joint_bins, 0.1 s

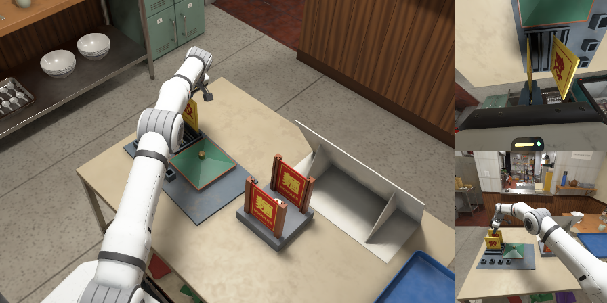R joints -25 68 39 18 61 -59, 755 397 156, 8 34 -94, -97 22 0, 2. Torso joints 557. Base. Camera -85 -384 1207, 53 38 -76, 59 -81 1

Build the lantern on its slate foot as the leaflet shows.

128 127 126 128 131 129 0 128 128 128 128
